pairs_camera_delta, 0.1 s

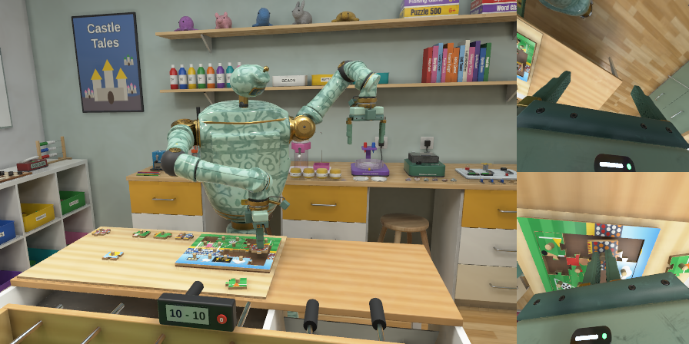R 5 233 1265, 3 97 22, 10 22 -97, 11. L 390 -116 1417, 2 98 21, 99 -5 14, 110. Base. Camera 555, -2 -98 -21

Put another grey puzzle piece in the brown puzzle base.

R: position x=-1 y=+9 z=+1 rotation rx=+0.1 ry=+1.5 rz=+0.3 grip=-11 | L: position x=+0 y=+0 z=+0 | base forward=+0 left=+0 turn_left=+0.0
